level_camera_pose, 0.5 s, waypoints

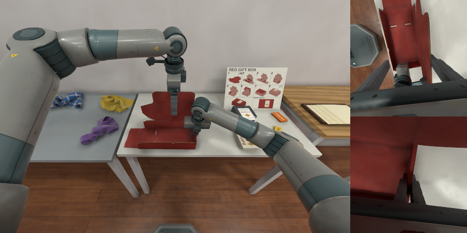R 109 609 470, 0 99 16, 100 0 -2, 9. L -4 365 474, 0 99 10, 1 -10 99, 110. Base. Head 0 43. Camera 1436, 0 69 72, 100 0 0
R527652367500599516600500498009 L499591368500599510501490599110 B500500500 E500500

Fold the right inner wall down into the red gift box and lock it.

R527655367500599516600500498000 L499591368500599511502489599110
